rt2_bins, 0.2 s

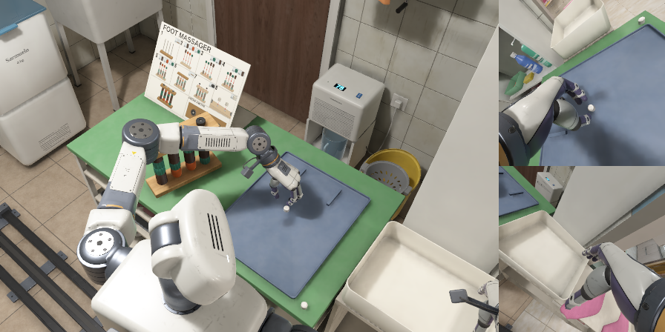R 354 -518 271, 0 0 -100, 100 0 0, 96, tips 15 -12 123, 21 106 124, 4 106 125, -13 107 122, -28 104 102. L 574 28 67, -1 1 -100, -5 100 1, 27, tips 15 -26 125, 24 -68 126, 6 -68 125, -10 -40 66, -22 -39 60. Base. Camera -203 -269 1186, 57 31 -76, 48 -88 0

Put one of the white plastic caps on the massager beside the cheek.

0 128 128 128 128 128 128 0 128 128 128 128 128 128 128 128 128 128 128 128 128 128 128 129 124 114 128 128 128 182 128 128 128 128 128 128 128 128 128 128 128 128 128 128 128 128 128 128
